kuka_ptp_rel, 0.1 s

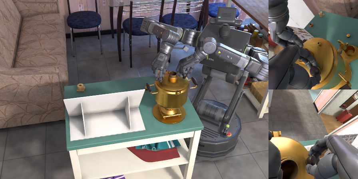R joints 137 36 -95 90 84 -82 54, 616 -160 994, 0 -1 -100, 100 0 0, 19, tips 15 30 124, 24 64 125, 6 64 125, -10 41 57, -21 41 52. L joints 126 18 -77 87 99 -74 15, 520 -62 993, 0 1 -100, -50 87 1, 18, tips 16 -30 124, 24 -63 125, 6 -64 125, -10 -41 57, -21 -41 52. Torso joints 115. Base. Camera 1799 414 1975, -66 -41 -63, -53 85 0

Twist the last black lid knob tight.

R: PTP_REL {A1 0.21, A2 -0.62, A3 -0.42, A4 -0.08, A5 -0.53, A6 -1.15, A7 2.70}
R: GRIP(4.2)
R: SET_thumb({thumb_x -0.5, thumb_y -2.1, thumb_z 1.0})
R: SET_index({index_x 0.0, index_y 1.1, index_z 0.2})
R: SET_middle({middle_x 0.1, middle_y 1.6, middle_z 0.6})
L: PTP_REL {A1 -0.25, A2 -0.14, A3 0.07, A4 -0.88, A5 1.62, A6 -0.11, A7 -3.42}
L: GRIP(3.0)
L: SET_thumb({thumb_x -0.1, thumb_y 2.8, thumb_z 1.1})
L: SET_index({index_x 0.5, index_y -1.6, index_z 0.9})
L: SET_middle({middle_x 0.1, middle_y -1.1, middle_z 0.7})
L: SET_little({little_x -0.3, little_y -0.9, little_z -0.6})
